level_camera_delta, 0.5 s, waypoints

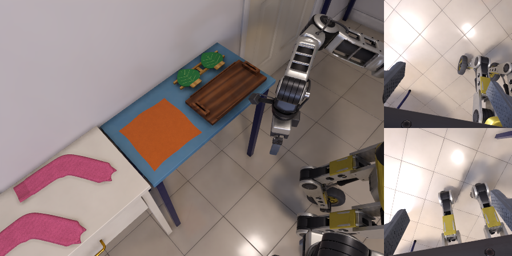R 200 746 441, 0 100 0, 25 0 97, 110. L 185 671 58, 0 100 0, 25 0 97, 110. Base. Camera 1796, -6 84 54, 100 8 0

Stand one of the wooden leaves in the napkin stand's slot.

R499501501500500500500 L498501500500500500500 B585500500
